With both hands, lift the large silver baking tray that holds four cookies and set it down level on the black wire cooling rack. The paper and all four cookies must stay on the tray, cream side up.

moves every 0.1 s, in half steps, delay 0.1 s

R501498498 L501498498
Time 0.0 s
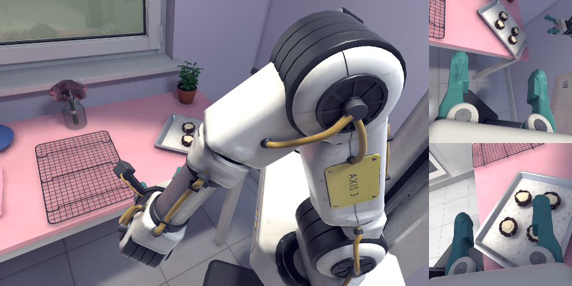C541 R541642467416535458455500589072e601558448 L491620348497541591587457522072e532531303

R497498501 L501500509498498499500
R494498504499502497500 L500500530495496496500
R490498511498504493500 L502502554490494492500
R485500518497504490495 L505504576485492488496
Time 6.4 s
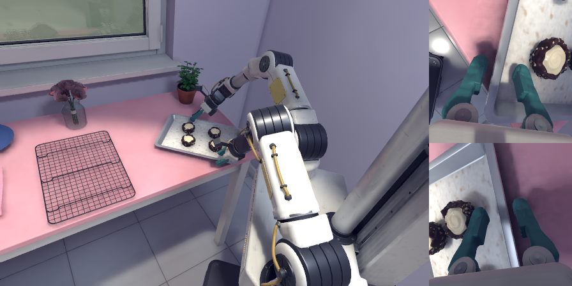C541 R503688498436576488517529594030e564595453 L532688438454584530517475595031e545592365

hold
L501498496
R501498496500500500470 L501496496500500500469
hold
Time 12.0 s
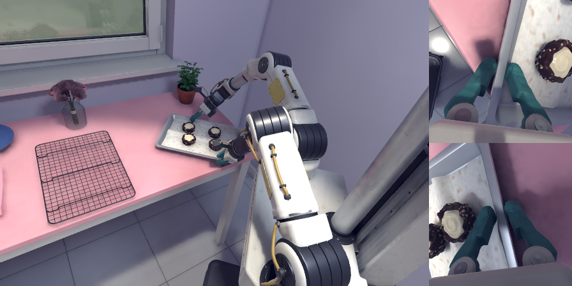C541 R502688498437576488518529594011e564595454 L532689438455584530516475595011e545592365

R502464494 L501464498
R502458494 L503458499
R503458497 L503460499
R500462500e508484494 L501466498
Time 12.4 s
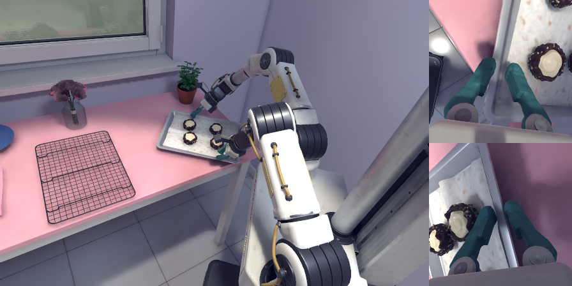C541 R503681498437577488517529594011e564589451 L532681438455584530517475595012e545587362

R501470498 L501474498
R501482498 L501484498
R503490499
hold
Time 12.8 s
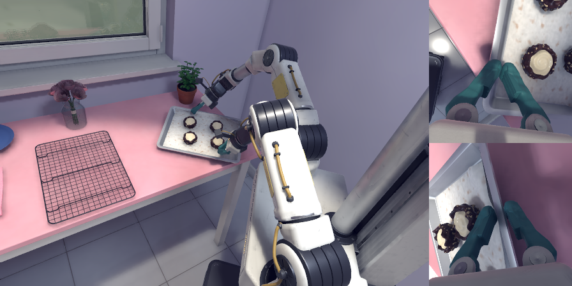C541 R503678498437576488517529594010e565588450 L532678438454584530517475595000e545585361

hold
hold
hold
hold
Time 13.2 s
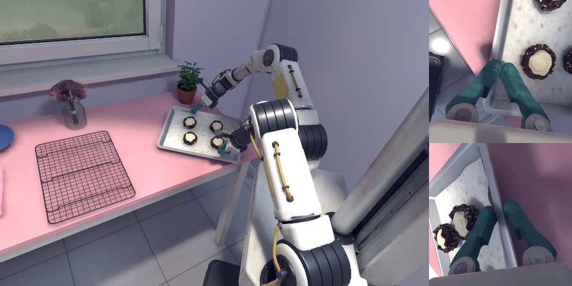C541 R503677498437576488517529594010e565588450 L532678438454584530517475595000e545585361

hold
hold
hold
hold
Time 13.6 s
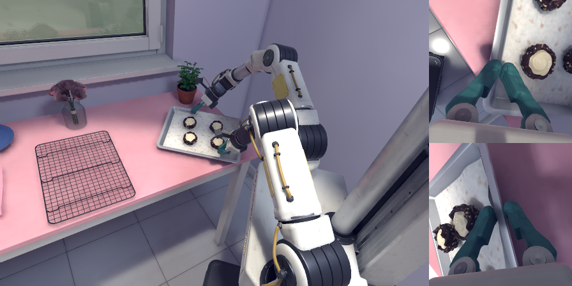C541 R503677498437576488517529594010e565588450 L532678438454584530517475595000e545585361

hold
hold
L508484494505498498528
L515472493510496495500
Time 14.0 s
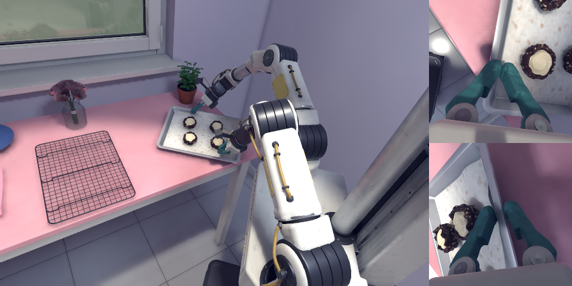C541 R503677498437576488517529594010e565588450 L532678438454584530517475595000e545585361

L518466491510496495500
L515472493508496496500
L510482495
L503492497503498499500
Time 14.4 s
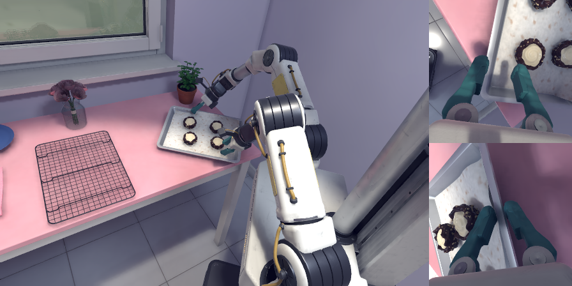C541 R503677498437576488517529594010e565588450 L535672437456583535513468594028e546580358

hold
hold
hold
R503500497 L503504497
R503514497e500520500 L503516497e499520502
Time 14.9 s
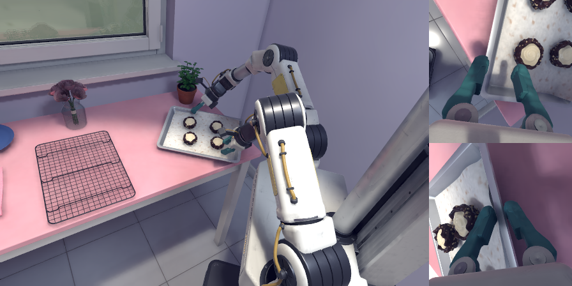C541 R503677498437576488517529594010e565588450 L535672437456583535513467594028e546579358

R501532498e500538500 L503534499e497538501
R501544498e499550502 L501546498e497550501
R501544498e500546500 L501544498e499546502
R503536497e501540498 L501536496e501542498
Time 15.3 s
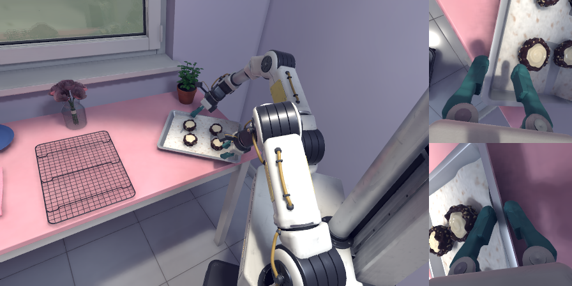C541 R503684498437576487517530594010e565594451 L535678437456583535513468594028e546586358

R501520496e501528498 L501520496e501528498
hold
R501502498
hold
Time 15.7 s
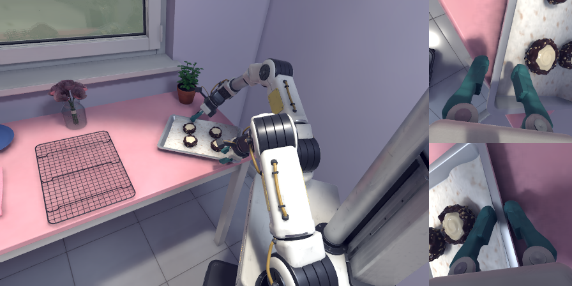C541 R503689498436576488517529594011e565599450 L535683437456583535513467594028e546591358

hold
hold
hold
hold
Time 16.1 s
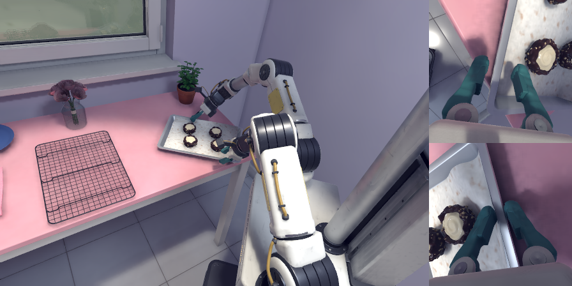C541 R503689498436576488517529594011e565599450 L535683437456583535513468594028e546591358

hold
hold
hold
hold
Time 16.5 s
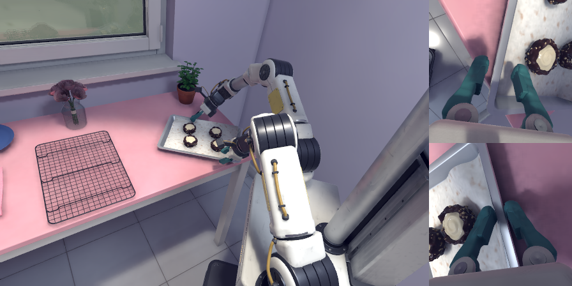C541 R503689498436576488517529594011e565599450 L535683437456583535513468594028e546591358

hold
hold
hold
hold
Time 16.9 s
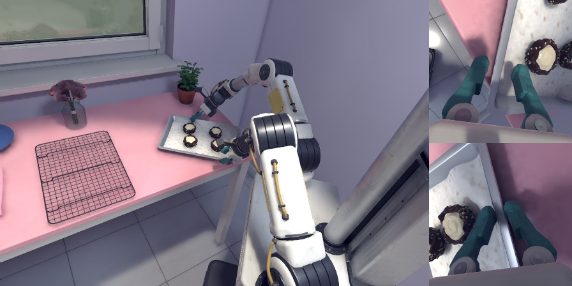C541 R503689498436576488517529594011e565599450 L535683437456583535513468594028e546591358

hold
hold
hold
hold
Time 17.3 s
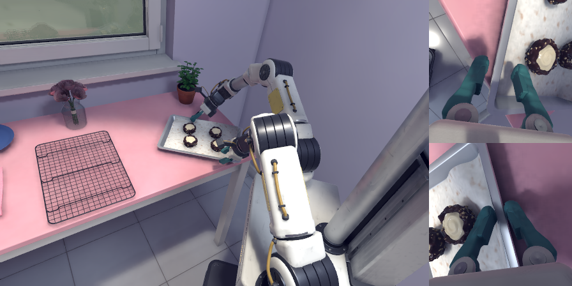C541 R503689498436576488517529594011e565599450 L535683437456583535513468594028e546591358

hold
hold
R501502498500500500513 L503506503
L504512506500498500500
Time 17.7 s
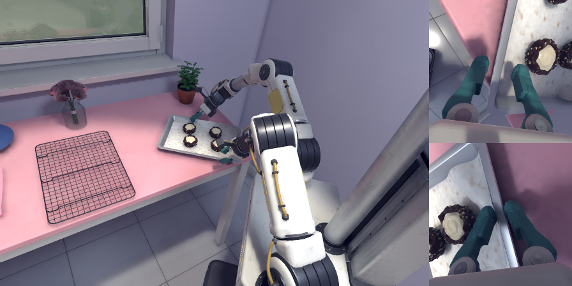C541 R503689498436576488517529594011e565599450 L535683437456583535513468594028e546592358

R501502498503498499500 L502514505
R501502496503496499500 L501512504
R501502496500494500500 L501512504
R499498496500494500500 L501512504
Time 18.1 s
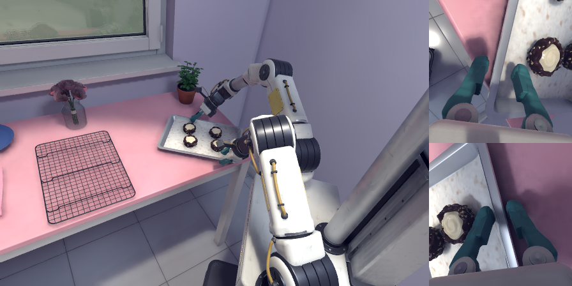C541 R503689498437576487516529594023e565600450 L536686438456583534512468594028e546594360

R502498494502494501500 L499514504
R501498496502496501500 L497514501
L499508502
hold
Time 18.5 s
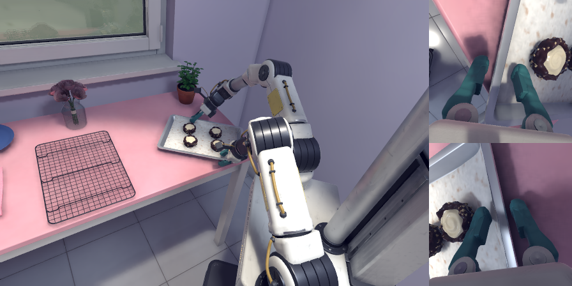C541 R503689497437576485512529595024e565600451 L535690439456583534512468594028e546597362

hold
hold
R503496499500500500476 L501498496501500498472
hold
L501498498
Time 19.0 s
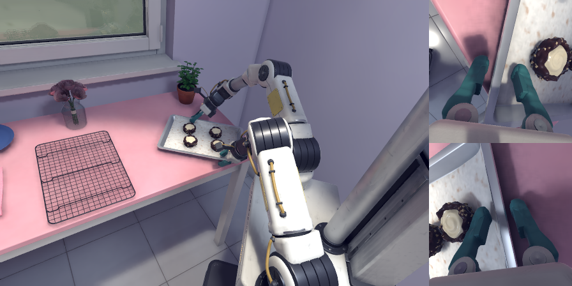C541 R503689497437576485512529595024e565600451 L535690439456583534512468594028e546597362

R501498496
hold
L501496498499500502500
hold
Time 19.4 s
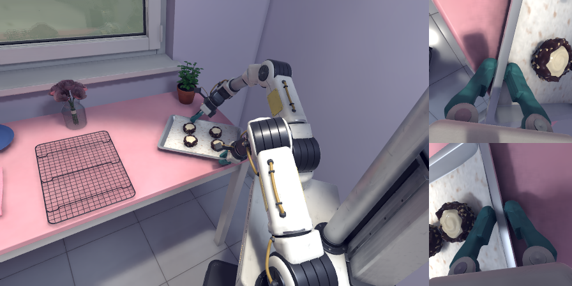C541 R503689497437576485512529595011e565600451 L535690439457583535511467594008e546597361

hold
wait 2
R501492496 L499494497
R501480496e501486503 L499480497e501488504
R501462496e501468503 L501462498e499470504
